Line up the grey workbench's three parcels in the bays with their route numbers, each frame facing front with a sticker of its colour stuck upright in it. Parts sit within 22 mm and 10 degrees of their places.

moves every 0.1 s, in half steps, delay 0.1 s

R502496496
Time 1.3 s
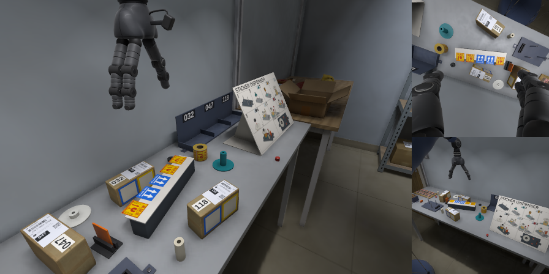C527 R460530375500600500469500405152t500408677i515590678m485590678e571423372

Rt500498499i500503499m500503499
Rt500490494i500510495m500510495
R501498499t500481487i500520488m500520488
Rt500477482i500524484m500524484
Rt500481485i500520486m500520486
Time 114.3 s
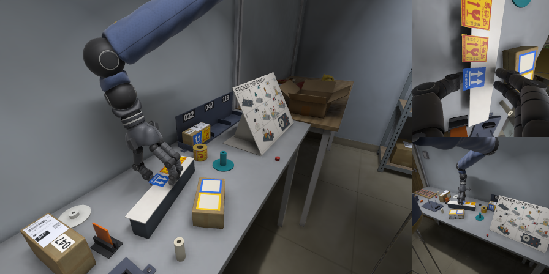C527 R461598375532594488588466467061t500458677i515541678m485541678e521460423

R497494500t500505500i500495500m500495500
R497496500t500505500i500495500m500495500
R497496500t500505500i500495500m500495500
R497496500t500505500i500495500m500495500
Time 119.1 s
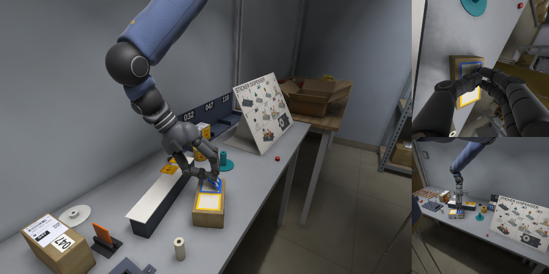C527 R497592369557582494581442492000t500491676i515508678m485508678e517447420

R493508498
hold
R501498499
hold
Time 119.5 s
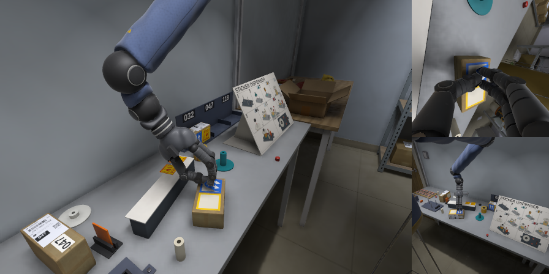C527 R495595370557582494581442492000t500491676i515508678m485508678e516450418

hold
hold
hold
R501496499
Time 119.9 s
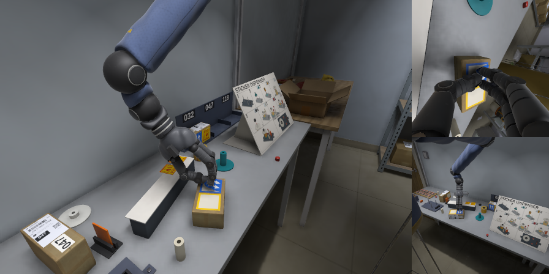C527 R495595370557582494581443492000t500491676i515508678m485508678e516450419

hold
hold
hold
R500496497499500501500t500502499i500499499m500499499
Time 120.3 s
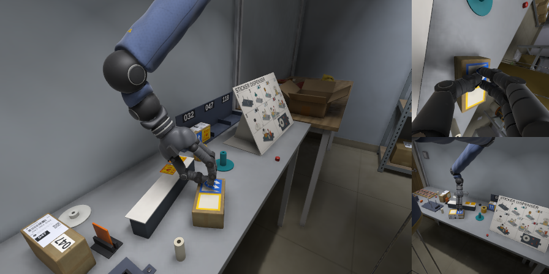C527 R495595370557582494581443492000t500491676i515508678m485508678e516449419

R499494499498500504500t500499500i500499500m500499500
R501494499498498507500t500498500i500502500m500502500
R504494499498496510500t500497500i500503500m500503500
R503496497500498511500t500496500i500505500m500505500
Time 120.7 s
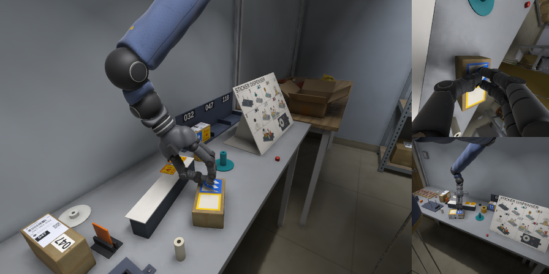C527 R495595370555583493583445493000t500491677i515508678m485508678e517449421

R503496497501498510500t500493500i500506500m500506500
R506496497500500508500t500493500
R510494496500500508500t500494500
R513494499501500510500
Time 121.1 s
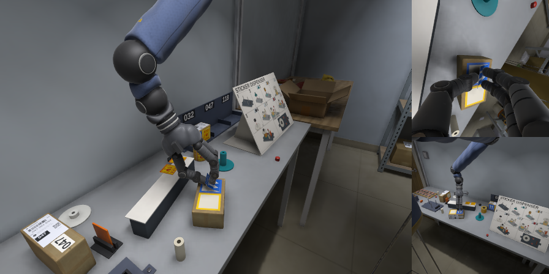C527 R495594370548587494587451494007t500484676i515514678m485514678e520446426

R511494497503500509500
hold
hold
Rt500501500
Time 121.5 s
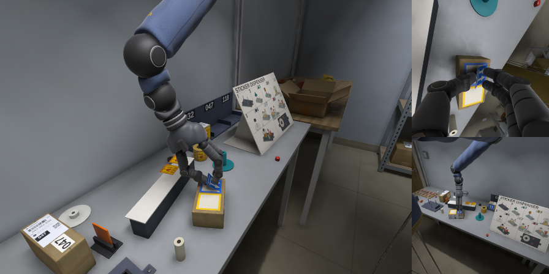C527 R497594370544590495590456494011t500481676i515515678m485515678e522445429

hold
Rt500502500
R501496499499500501500
R503498497501498510500t500502500
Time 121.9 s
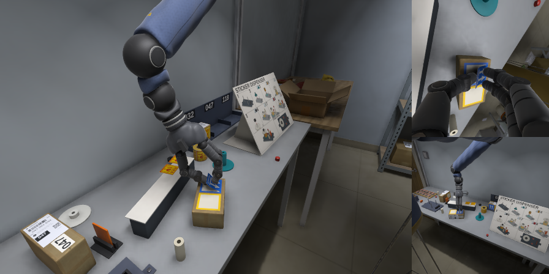C527 R497594370544590495590456494010t500482676i515515678m485515678e522445429

R503498497502498523500
R504500499503496538500
R507502499504496551500
R510504496504496554500e563510575
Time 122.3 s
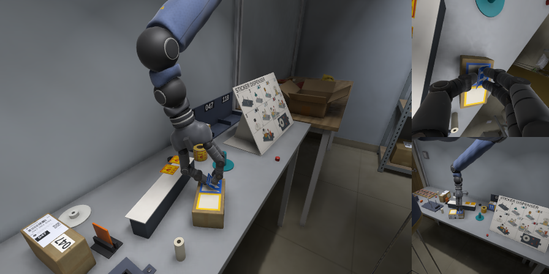C527 R497594370529596497596471495009t500484676i515515678m485515678e528443436

R511504495503498552500e567536571
R509506497502500540500e555534555
R506506497501502524500
R503510497501500513500
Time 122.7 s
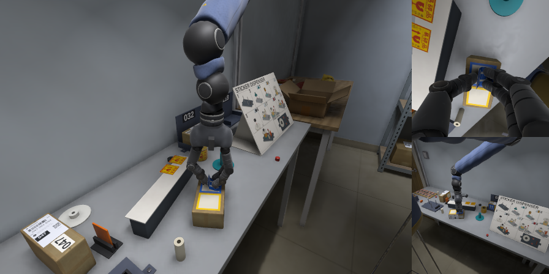C527 R498595370493600500600507496009t500484676i515515678m485515678e539447450

R502512496500500508500
Ri500502502
R501508499
Ri500503503m500502502
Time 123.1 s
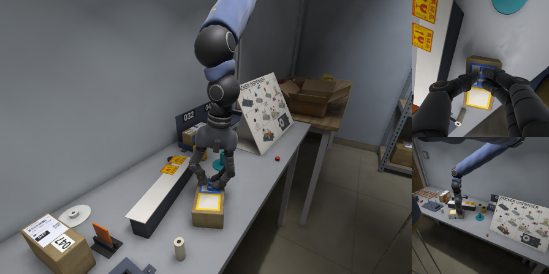C527 R498597369486599501599514496007t500483677i515513676m485513677e542448452

Ri500504503m500503502
Ri500505503
Rt500498500i500509503m500507502
R496506498t500488500i500519503m500517502
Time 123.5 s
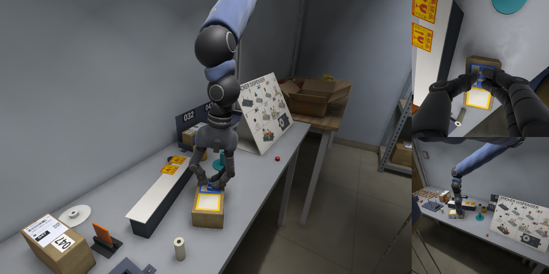C527 R498597369487599501599514496007t500483677i515512677m485513677e542448452

R493506498t500484500i500525503m500522502
R493506498t500484499i500526503m500524502
R490502498t500486498i500528504m500525503
R493504498t500495499i500525504m500522503
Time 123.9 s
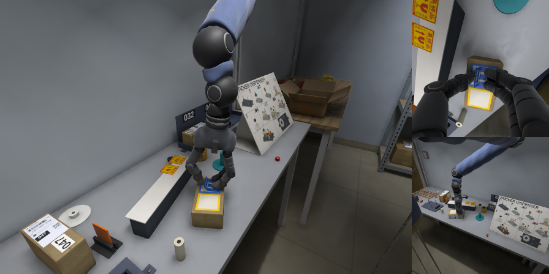C527 R496597370486599501599514496027t500472677i515521676m485522676e541448451

R497506500t500503500
Rt500505501i500516503m500513503
R507508499i500513503m500509503
R507508499m500507503
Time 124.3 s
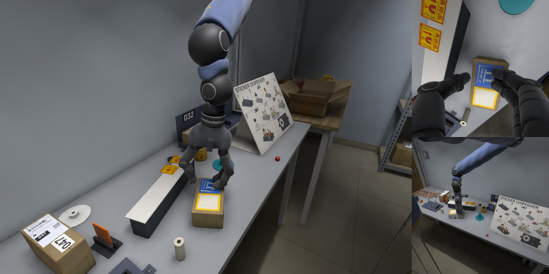C527 R494596370486599500599514496043t500468676i515533677m485534677e541448451

Rt500501500i500510503m500506503
Ri500508503m500505503
Ri500507503m500503502
R504506499i500505503m500503502
R501496499i500505503m500502502
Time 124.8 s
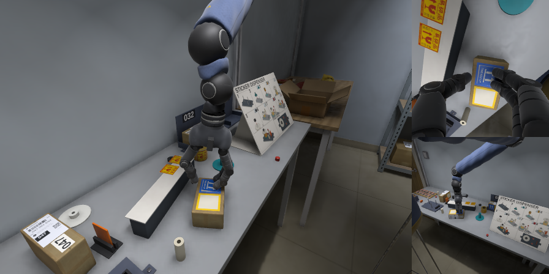C527 R494595370487599500599513496042t500470677i515534679m485534679e541448451

R496494498501502501500i500503502m500501501
R492496500501504501500i500501501m500497500
R489502500500504503500i500498500m500494498
R493510498i500496499m500493498
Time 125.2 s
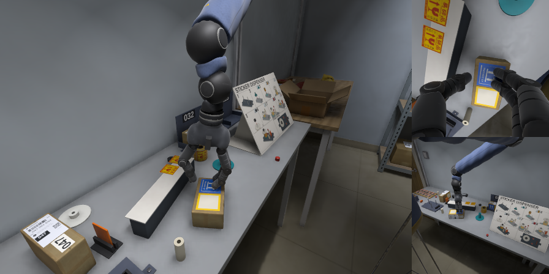C527 R493595370486599501599514494044t500470677i515537681m485535680e540447450

R496514498i500494499
R499512499500500500500i500493499
R496506498i500492500
R496496498i500491500
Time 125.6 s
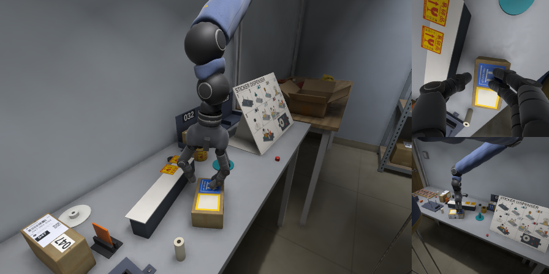C527 R492595370487599501599513493039t500470677i515534679m485529678e540448450

R492492500498502504500i500493500e504492504
R483494500500504503500i500497499e499494501
R483498500500504500500i500500499
R490508498500502500500
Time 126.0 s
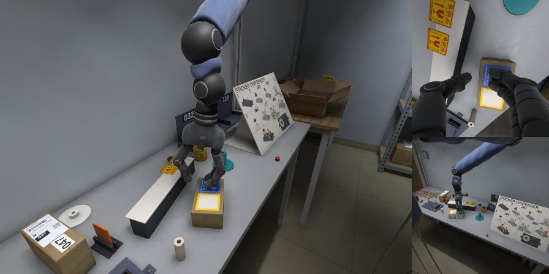C527 R489595370486599501599514491035t500470677i515527678m485529678e539447450

R496510498i500502500
hold
R501498499
R501488499i500503501
